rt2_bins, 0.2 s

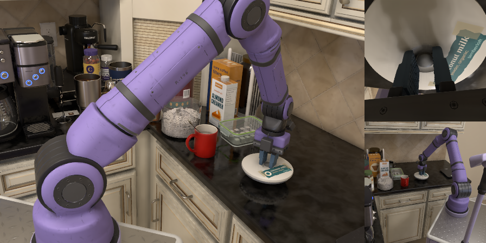R 715 -459 62, 0 0 -100, -35 -94 0, 22. Camera -297 -426 641, 88 22 -42, 26 -97 4

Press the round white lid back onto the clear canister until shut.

0 131 135 162 127 128 128 255
